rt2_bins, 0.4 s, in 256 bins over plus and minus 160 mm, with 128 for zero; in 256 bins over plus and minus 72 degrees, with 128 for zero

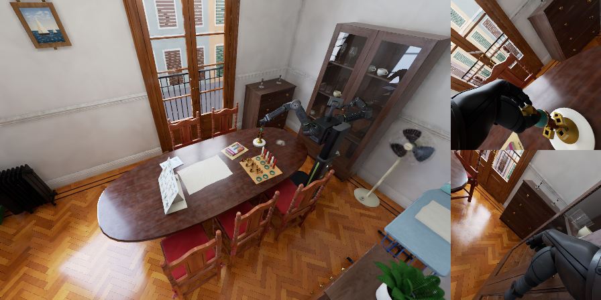R 215 -646 342, 0 0 -100, 100 0 0, 81, tips 13 -10 103, 18 89 104, 3 90 105, -11 90 102, -24 88 86. L 532 411 266, -1 0 -100, -100 10 1, 18, tips 18 -25 104, 20 -55 105, 5 -56 105, -9 -36 47, -18 -35 42. Base. Camera -796 1777 1497, 63 -41 -66, -52 -85 3

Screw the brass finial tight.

0 128 128 128 128 128 128 0 128 128 128 128 128 128 128 128 128 128 128 128 128 128 128 128 128 128 128 128 128 190 137 150 137 129 116 131 127 116 132 128 128 128 128 128 128 128 128 128
